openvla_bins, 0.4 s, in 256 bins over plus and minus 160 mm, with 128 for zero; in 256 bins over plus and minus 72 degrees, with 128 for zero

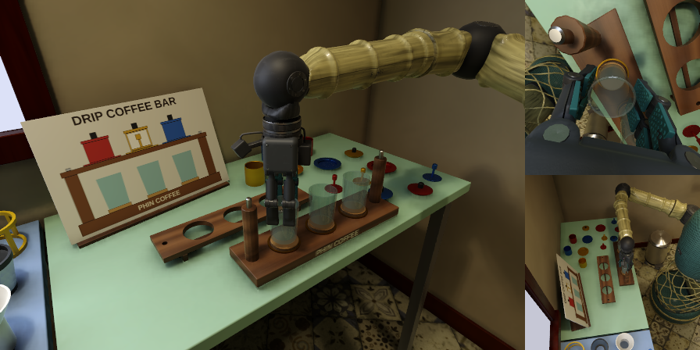R 38 60 590, 4 89 45, 17 -45 88, 54. Camera 433, -3 -89 -45

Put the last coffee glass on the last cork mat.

129 131 130 128 128 128 149
